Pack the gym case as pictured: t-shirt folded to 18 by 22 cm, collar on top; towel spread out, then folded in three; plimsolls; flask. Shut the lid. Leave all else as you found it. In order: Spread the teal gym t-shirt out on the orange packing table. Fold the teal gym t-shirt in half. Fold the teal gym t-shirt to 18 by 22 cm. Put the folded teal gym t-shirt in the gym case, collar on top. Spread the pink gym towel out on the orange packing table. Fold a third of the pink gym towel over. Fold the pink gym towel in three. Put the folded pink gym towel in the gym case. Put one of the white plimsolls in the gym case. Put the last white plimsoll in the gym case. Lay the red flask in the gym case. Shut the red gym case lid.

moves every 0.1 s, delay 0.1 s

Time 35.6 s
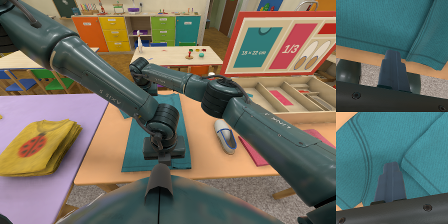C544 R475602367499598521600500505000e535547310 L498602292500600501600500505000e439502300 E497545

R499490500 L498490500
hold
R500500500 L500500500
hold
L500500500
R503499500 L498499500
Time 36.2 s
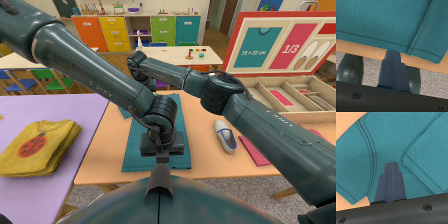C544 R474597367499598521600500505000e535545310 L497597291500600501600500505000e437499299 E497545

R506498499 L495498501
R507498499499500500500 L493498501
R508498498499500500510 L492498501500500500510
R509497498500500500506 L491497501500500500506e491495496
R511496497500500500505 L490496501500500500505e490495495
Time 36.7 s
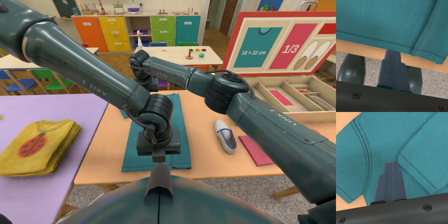C544 R477596366499598520600499505002e538545311 L495596292500600501600500505002e434499298 E497545

R513495496499500500500 L488496502e486498496
R514495496499500500504 L485496502499500500506e483498495
R516495495499500500500 L482495503
R519494493499500500503 L481494504
R522493492498500500500 L478493506
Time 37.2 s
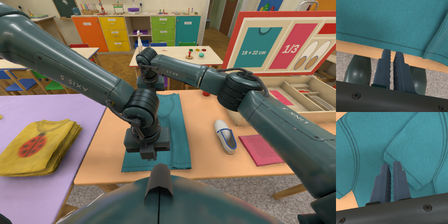C544 R484594364499598519600500505006e548544313 L487594293500600500600500505007e425497295 E497545

R522493491498500500504 L476492507500500500505
R523492489 L474492508
R523492486498500500503 L472492510500500500503
R522492484 L471492512e472500483
R520493482498501500504 L471493514500500500505
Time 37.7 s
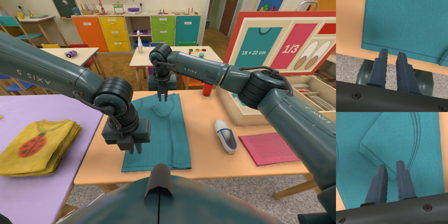C544 R497590358499599517600500505015e563544313 L474590297500600500600500505015e409497288 E497545

R517495479498501500500 L471494516
R513497476497500500504 L472496519500500500503
R508499472497500500500 L474498522501500501500e477516490
R503500467496500500503 L474500526502500501503e477523493
R499501461495500500500 L474500532503500500500
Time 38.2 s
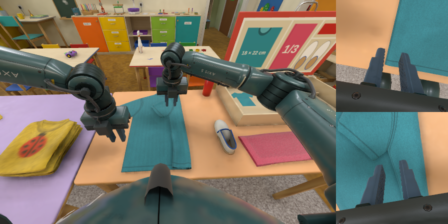C544 R505587346499599513600500505023e575544311 L459587306500600500600500505023e395502280 E497545

R497501457495500499504 L474500537504500500504
R495501454495500499500 L475500540504500501500
R493501453495500500503e498496501 L477500541504500501503
R490502455495500500500e496495502 L481500542504500500500e503505506
R489502460495500500500 L485500540504500500500e506502509
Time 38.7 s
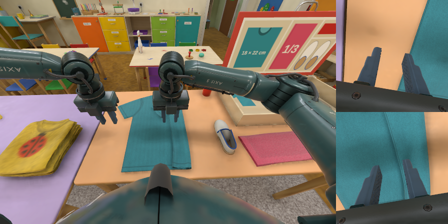C544 R503587323500600505600500505033e577545311 L445587326500600506600500505033e389509279 E497545

R488502466496500500500 L490500536
R486503472497500500500 L495502532503499501500
R483504476 L498503529
R481505479 L498505527503500500500
R478506481 L499507524
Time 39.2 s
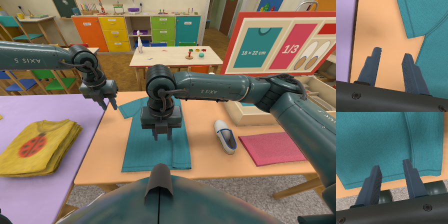C544 R496589305500600500600500505033e570546312 L440588345499599511600500505033e393512285 E497545

R476507482 L499508522502500500500
R477508484 L500508520502500500500
R477507486 L500508519502500500500
R478507489 L501508516502500500500
R479507490 L502508514
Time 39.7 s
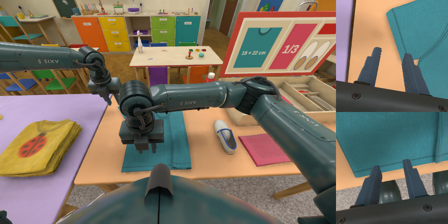C544 R483593296500600500600500505033e556548313 L439592357499599514600500505033e398516291 E497545

R480506492 L502507512501500500500
R482505493 L502507510501500500500e508502506
R485505495 L502506508
R487505496 L502505507501500500500
R488504497 L502505506501500500500
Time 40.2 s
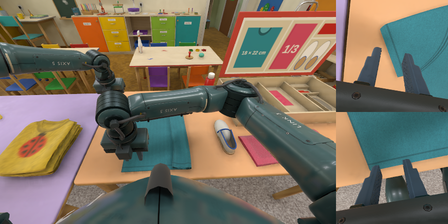C544 R473596292500600500600500505033e546550312 L440596363499599516600500505033e403518294 E497545

R489503497 L502504505
R491502498 L501502505
R493502498 L501502504
R494502499 L501502503
R495502499 L502502502501500500500
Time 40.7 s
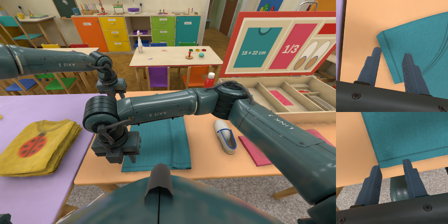C544 R468598290500600500600500505033e540550311 L441598366499599516600500505033e405520296 E497545

R497501499
L500501500
hold
hold
R500501500 L500501501
R500503500 L500503501
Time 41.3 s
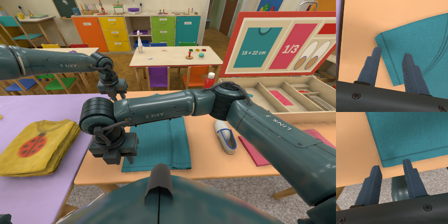C544 R466598290500600500600500505033e539550310 L441599366499598517600500505033e405520296 E497545

R501507500 L500506501
R501510500 L499509502
R501512499 L499511503
R500514499 L499512503
R500513499 L499512503
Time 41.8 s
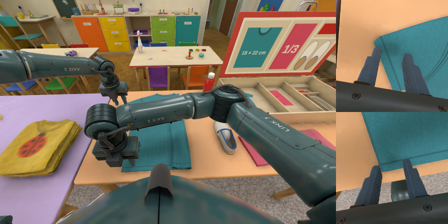C544 R467603290500600500600500505033e540552310 L441603368499599517600500505033e406523297 E497545

R501511499 L499510502
R501508499 L500507501
R500504500 L500504501
hold
hold
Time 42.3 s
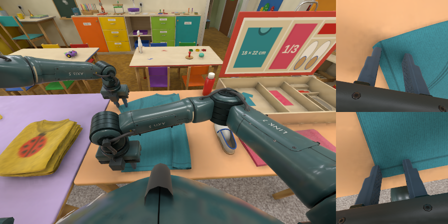C544 R467607290500600500600500505033e540555309 L441607368499598517600500505033e407525298 E497545

R500500500
hold
L500500500
R500501500 L500501500
R500502500 L500503501
R500503500 L500504501
R500503500 L500503500
R500503500 L500503500
R500503500 L500504501
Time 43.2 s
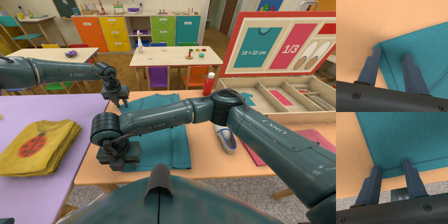C544 R467609290500600500600500505033e540555309 L441609369499598517600500505033e407526299 E497545

R500503500 L500504501
R500504500
hold
R500503500500500500496 L500504500500500500496
R501503500 L501504500
R502503500500500500492 L502504500499500500495
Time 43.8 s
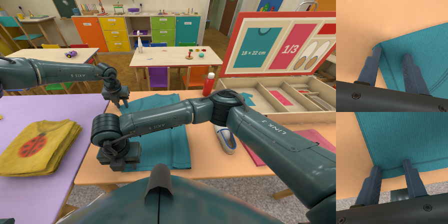C544 R467609290500600500600500505032e540555309 L441609369499598518600500505029e407527299 E497545

R503503500 L503504500
R503503501500500500496 L503504500500500499495
R504503501 L503504500
R503503500500500500494 L503504500500500500495
R504503500 L504504500
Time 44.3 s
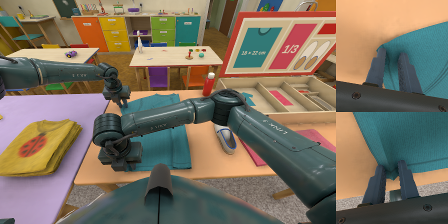C544 R468609290500600500600500505020e541555310 L442609369499598518600500505019e408527299 E497545

R503503501500500500496 L503504500499500500495
R504503501 L503504500
R504503501499500500497 L503504500500500499497
R504503501 L503504499
R503503500 L503504499
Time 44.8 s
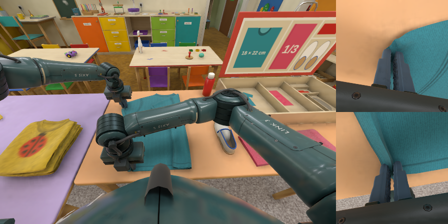C544 R470609290500600500600500505006e543555310 L444609369499598517600500505005e409527300 E497545

R503503500 L503504500
R504503501 L504504500
hold
hold
hold
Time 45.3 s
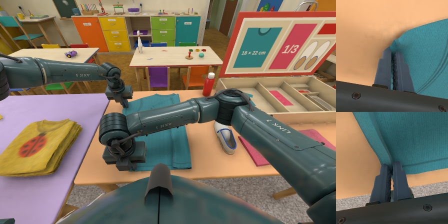C544 R471609290500600500600501505006e544555310 L445609369499598518600500505005e410527300 E497545

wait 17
R500500500500500500500 L500501500500500500500
hold
L500501501500500500495
hold
R500500500 L500500500
hold
hold
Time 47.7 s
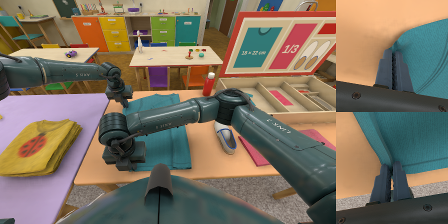C544 R471609290500600500600500505006e544555310 L445609369499598518600500505003e410527300 E497545

hold
R500500500500500500507 L500501500500500500510
hold
hold
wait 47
R500501500500500500494 L500500500500500500493
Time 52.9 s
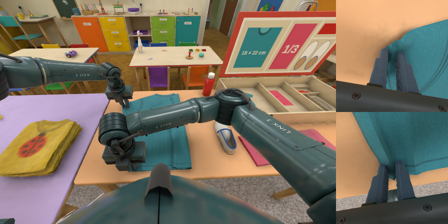C544 R471609290500600500600500505013e544555310 L445609369499598518600500505013e410527300 E497545

R500501500500500500494 L500500500500500500493
R500500500500500500494 L500500500500500500495
hold
hold
hold
L500501500500500500490
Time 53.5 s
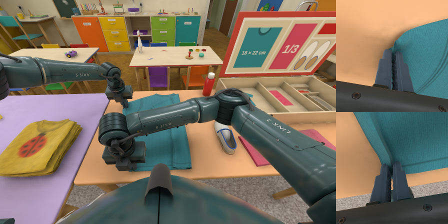C544 R471609290500600500600500505005e544555310 L445609369499598518600500505004e410527300 E497545

hold
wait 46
R501502501
R502503501
L500499500
R501501500 L501497500
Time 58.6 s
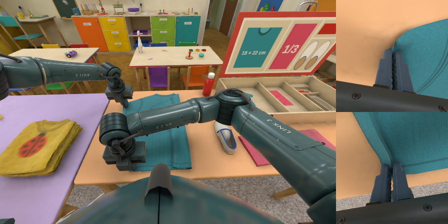C544 R471609290499600500600501505005e544555310 L445609369499598518600500505004e410527300 E497545

R501499500 L501494500500500501500
R501498500 L501492500
R501497500501500501500 L502491500
R500496500 L503489500
R501496500500500501500 L504487500501501501500
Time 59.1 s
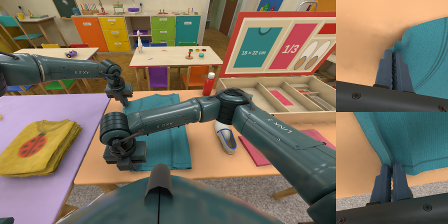C544 R471608290499600500600501505005e545555310 L446606369498598518600501505003e410525300 E497545

R501495500500500501500 L505486500
R502494500500500502500 L508485500501500502500
R503493500500500502500 L510484501
R504493500500500502500 L514483501501500502500
R505494500500500502500 L518482501501500502500
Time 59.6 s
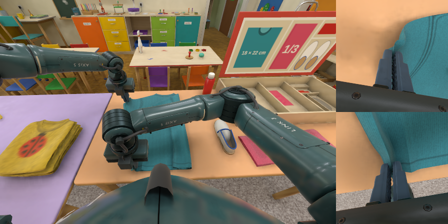C544 R472605290496600500600504505005e547554311 L449598369496598519600503505003e411521300 E497545

R507494500499500503500 L523481501501500502500
R508493500499500503500 L526483501501500502500
R508494500500500503500 L530485502501500503500
R509495501500500503500 L533487502502500503500
R511496501500500503500 L536491501502501503500e531492506
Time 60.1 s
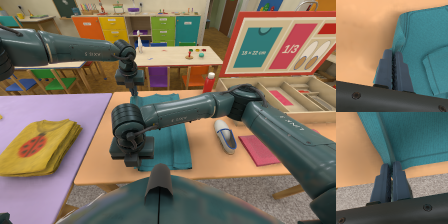C544 R476602290491600500600509505005e553553312 L462588370492597521600507505003e421516302 E497545

R511497500500500503500 L538494502
R511499500500500503500 L540498502501500502500
R511500501499500503500 L539502502502500503500
R511501501499500503500 L537505502502500503500
R510502500500500502500 L535508502502500502500
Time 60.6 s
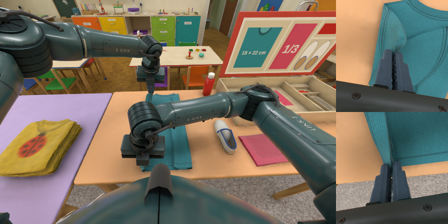C544 R482600290485599500599515505005e562554312 L482586371487596524599512505003e439515305 E497545

R509504500500500502500 L531511502502501502500
R508505500500500503500 L528514501502501502500
R507505501500500503500 L524515501501500502500
R506505501500499502500 L520516501501500502500
R504505500500499502500 L515515501501501502500
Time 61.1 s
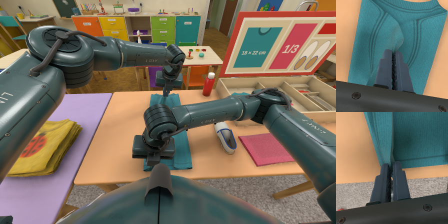C544 R487602291480598500598520505005e570556310 L499592372484595527599516505003e455522306 E497545

R504505500500500502500 L512515501501501502500
R503505500500500502500 L509514500501500501500
R502505500 L506513500501500501500e507513500
R501504500500500501500 L504511500501500501500e505511500
R501503500 L503510500501500501500e505509500
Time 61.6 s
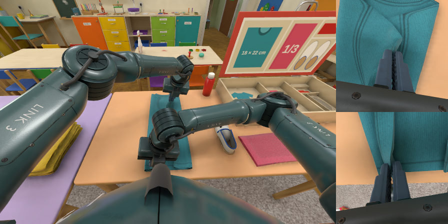C544 R488605291477597499597523505005e574558309 L505600372481594528598519504003e463529306 E497545

R501503500500500501500 L502508500501500501500
R500503500 L502507500
R500502500499500501500 L501506500500500501500
L500505500
R500501500500500501500 L500504500
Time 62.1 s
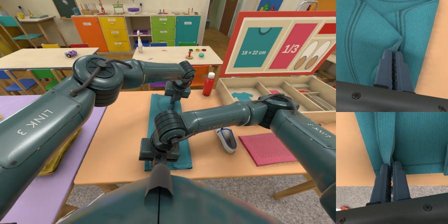C544 R489606291476597499597524505005e575559308 L506604372480593529598520504003e466533305 E497545

R500502500 L501503500
hold
L500501500
hold
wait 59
R501500500500500498500 L501499501501500500510
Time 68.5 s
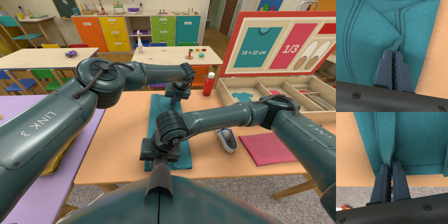C544 R489607291475597499597525505005e576559308 L506605372479593529598520504003e466534305 E497545

R503499500500501497512 L503498501501500499514
R503498500500501497500 L504498500
R502498500500500497517 L503498500500500499509
R501498501500500496500 L502498500500500499500
R501498501500500496505 L500498500500500498505
